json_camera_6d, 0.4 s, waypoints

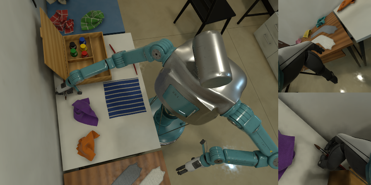R -486 8 1314, -12 37 92, -97 15 -19, 11, tips 17 28 106, 18 66 107, 6 43 74. L 272 421 1150, -12 35 93, 83 -47 29, 96, tips 15 12 123, 21 -106 124, 4 -106 125. Base. Camera 1275, 12 -36 -92
{"right": {"position": [-0.486, 0.008, 1.314], "rotation": [0.206, 0.919, -0.337, -0.971, 0.149, -0.187], "gripper": 0.011, "thumb": [0.017, 0.028, 0.106], "index": [0.018, 0.066, 0.107], "middle": [0.006, 0.043, 0.074]}, "left": {"position": [0.272, 0.421, 1.150], "rotation": [-0.537, -0.811, 0.234, 0.835, -0.470, 0.286], "gripper": 0.096, "thumb": [0.015, 0.012, 0.123], "index": [0.021, -0.106, 0.124], "middle": [0.004, -0.106, 0.125]}, "base": [0.000, 0.000, 0.000]}

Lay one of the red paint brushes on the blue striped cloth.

{"right": {"position": [-0.487, 0.011, 1.320], "rotation": [0.206, 0.919, -0.336, -0.971, 0.149, -0.187], "gripper": 0.011, "thumb": [0.017, 0.028, 0.106], "index": [0.018, 0.066, 0.107], "middle": [0.006, 0.043, 0.075]}, "left": {"position": [0.272, 0.421, 1.150], "rotation": [-0.537, -0.811, 0.234, 0.835, -0.470, 0.286], "gripper": 0.096, "thumb": [0.015, 0.012, 0.123], "index": [0.021, -0.106, 0.124], "middle": [0.004, -0.106, 0.125]}, "base": [0.000, 0.000, 0.000]}
